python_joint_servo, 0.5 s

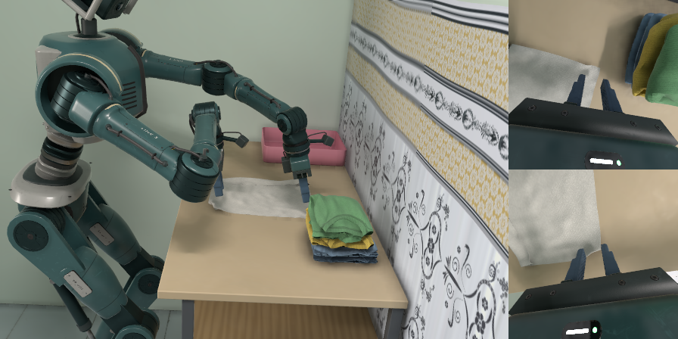R joints 64 28 -79 123 -121 99 92, 362 -55 63, 19 3 -98, -5 -100 -4, 30. L joints 86 -12 -102 42 83 -71 -126, 591 -83 65, 26 0 -97, -5 -100 -1, 30. Torso joints 345. Base. Camera 341 -1385 646, 8 93 -37, 100 -6 6
right.servo_j([1.117, 0.493, -1.379, 2.142, -2.120, 1.720, 1.600])
right.gripper.move(0.030)
left.servo_j([1.508, -0.210, -1.782, 0.739, 1.454, -1.245, -2.196])
left.gripper.move(0.030)
torso.move(0.345)
base.move(0.000, 0.000, 0.000)

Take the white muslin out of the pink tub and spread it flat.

right.servo_j([1.076, 0.502, -1.418, 2.105, -2.182, 1.665, 1.572])
left.servo_j([1.446, -0.248, -1.791, 0.648, 1.430, -1.204, -2.234])
